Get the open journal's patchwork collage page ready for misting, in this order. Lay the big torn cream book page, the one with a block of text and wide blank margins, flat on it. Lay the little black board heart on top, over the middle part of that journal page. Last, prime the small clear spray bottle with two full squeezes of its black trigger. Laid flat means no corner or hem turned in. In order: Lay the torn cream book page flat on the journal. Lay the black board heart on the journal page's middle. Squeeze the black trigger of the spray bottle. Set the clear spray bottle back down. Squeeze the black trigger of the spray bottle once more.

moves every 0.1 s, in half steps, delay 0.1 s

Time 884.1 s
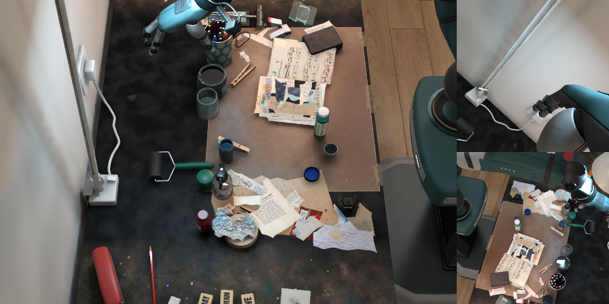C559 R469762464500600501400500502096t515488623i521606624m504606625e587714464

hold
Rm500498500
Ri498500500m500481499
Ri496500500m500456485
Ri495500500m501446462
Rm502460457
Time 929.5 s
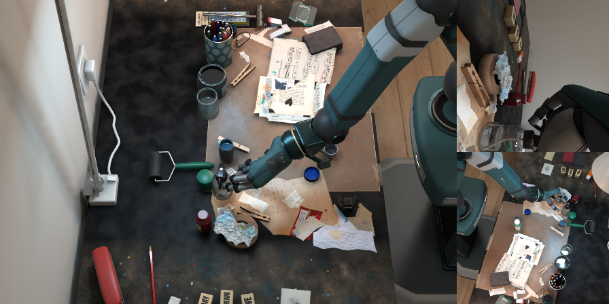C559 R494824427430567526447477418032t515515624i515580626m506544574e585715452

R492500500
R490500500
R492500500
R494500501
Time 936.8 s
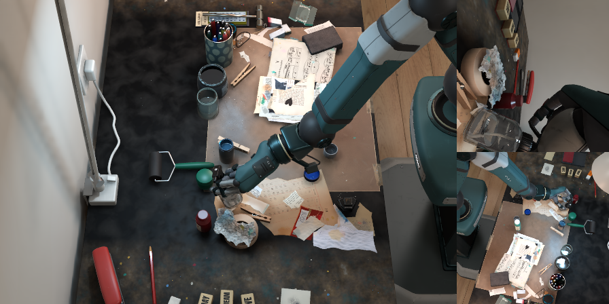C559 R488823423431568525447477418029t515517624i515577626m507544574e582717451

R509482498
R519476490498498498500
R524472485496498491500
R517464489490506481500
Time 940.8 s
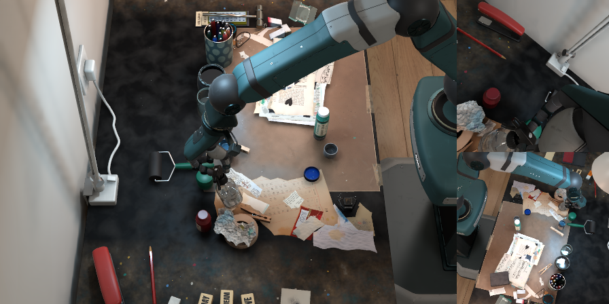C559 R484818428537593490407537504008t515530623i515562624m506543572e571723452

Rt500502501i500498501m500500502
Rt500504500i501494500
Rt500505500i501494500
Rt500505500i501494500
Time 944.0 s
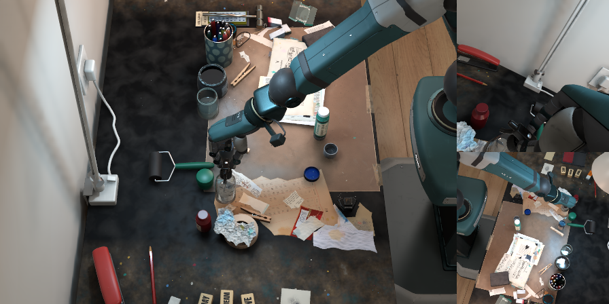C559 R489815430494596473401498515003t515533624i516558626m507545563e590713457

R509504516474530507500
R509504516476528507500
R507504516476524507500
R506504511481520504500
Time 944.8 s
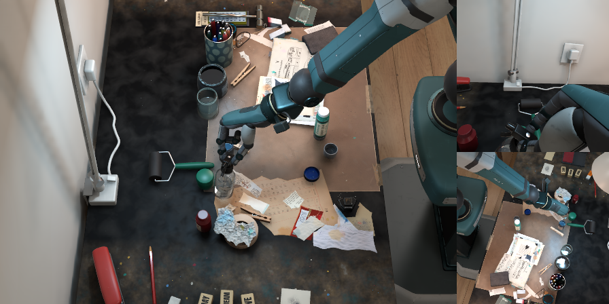C559 R491816434474583451412500547003t515533624i516558626m507545563e593712459

hold
R502500500
R505504507
R507508514502500498500
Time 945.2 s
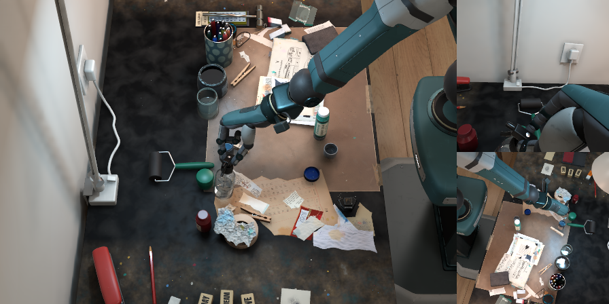C559 R491816434474583451412500547003t515533624i516558626m507545563e593712459

R507508514
R504508509502500498500
R502506502
R499502496
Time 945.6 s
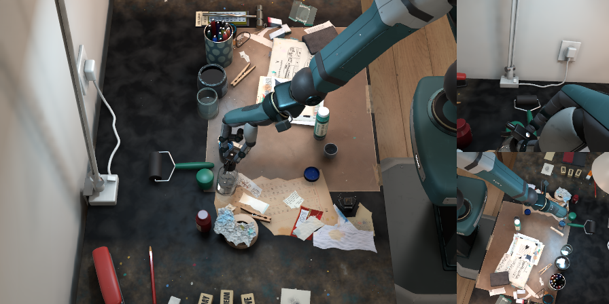C559 R493818437474584452412500547003t515533624i516558626m507545563e593712459

R494500489498500502500
R491500484496500501500
R490502481496500501500
R490502481495500503500
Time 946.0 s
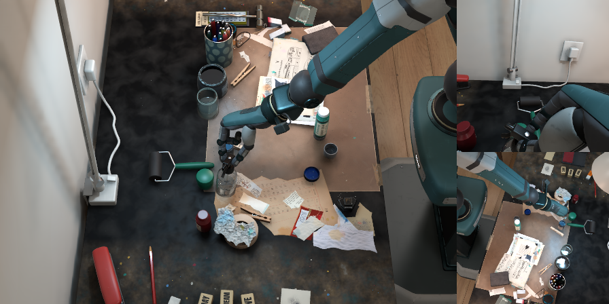C559 R491818434474583450412500547003t516533624i516558626m507545563e592712459

R492502482495500503500
R492504482495500503500
R492504482495500503500
R493504486
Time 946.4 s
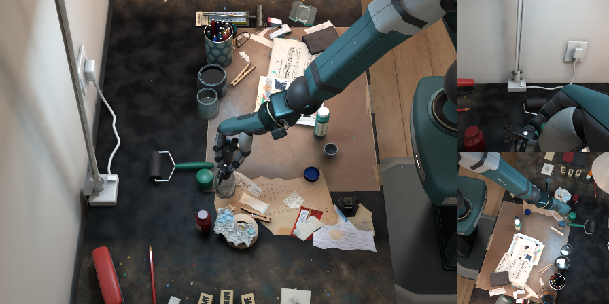C559 R489818431472581448412500547003t516533624i516558626m507545563e589713458

R495502493498500502500
hold
R500502498
hold
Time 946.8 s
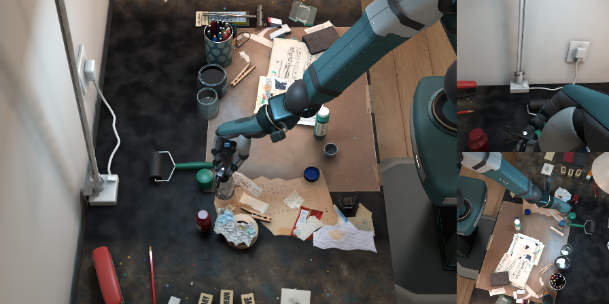C559 R488818429471580447412500547003t516533624i516558626m507545563e588713457

Rt500506499i501494498
Rt500502499i500498499
R500500500t500499500i500501500
Rt500497500i500503500
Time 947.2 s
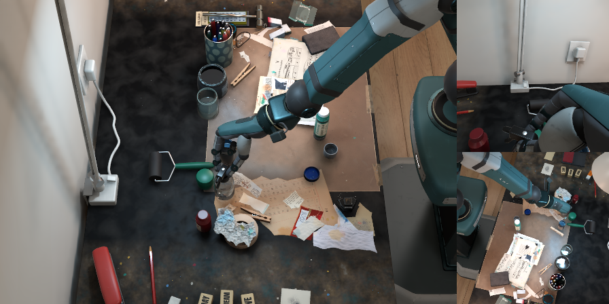C559 R488818429471580447412500547004t516533624i516558626m507545563e588713457

Rt500495500i499505500
Rt499483500i499519499m500499505
Rt499487500i499516500m500499504
Rm500499508
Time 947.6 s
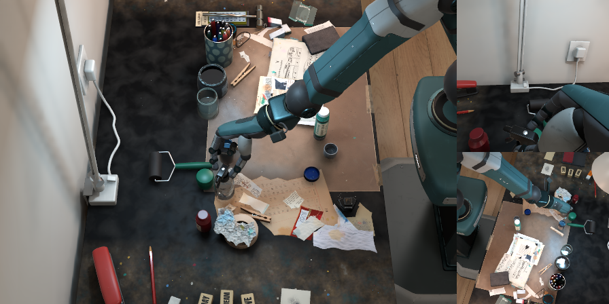C559 R488819429472580447412500547021t515522625i515571625m507544565e588713457

Rm500500506
Rm500500506
hold
hold
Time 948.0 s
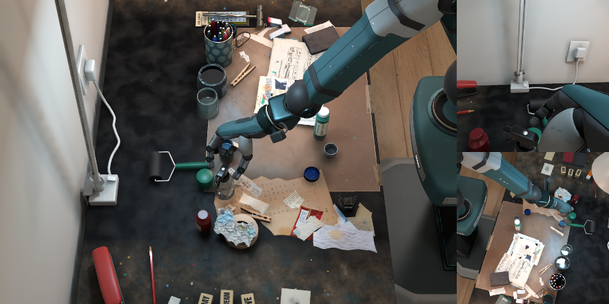C559 R488818429471580447412500547028t515517624i515576626m507543573e588713457

hold
hold
R500496502
R506482509500502500500
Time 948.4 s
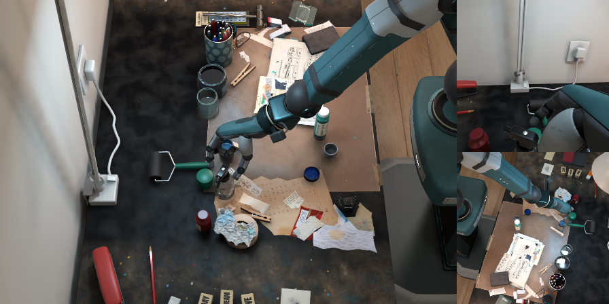C559 R488818429471580447412500547028t515517624i515577626m507543574e588713457

R510468519
R511464517508496502500
R509472508516488503500
R507484497522482505500
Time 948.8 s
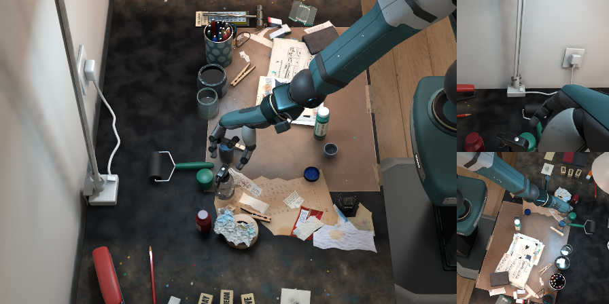C559 R490812432471581449411497545028t515517624i515577626m507543574e594711458

R506492491525476507500
R504496489527474508500
R504498489527474508500
R504498489527476508500
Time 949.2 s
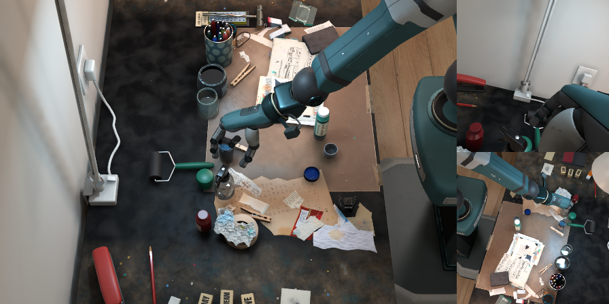C559 R492811431475589461405485527028t515517624i515577626m507543574e597710459

R505498487527476508500
R505498487527474510500
R505498487527474510500
R505498487525476507500
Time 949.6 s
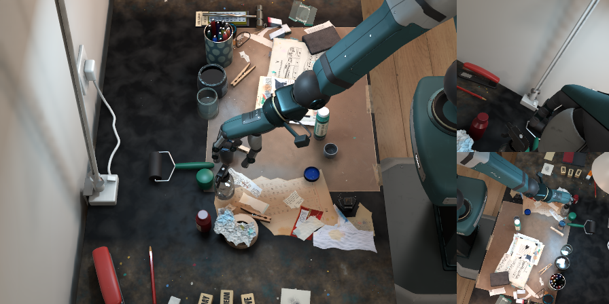C559 R493811429475594475403475504028t515517624i515577626m507543574e597710458

R505498487525476507500
R507498487527476510500
R507498487527476510500
R504500489526476512500
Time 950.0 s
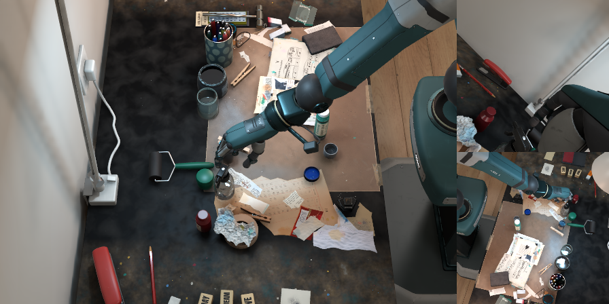C559 R494810427472595490406471481028t515517624i515577626m507543574e598710458

R504502489526476512500
R506508489526476514500
R506510489525478516500
R504512491523478517500
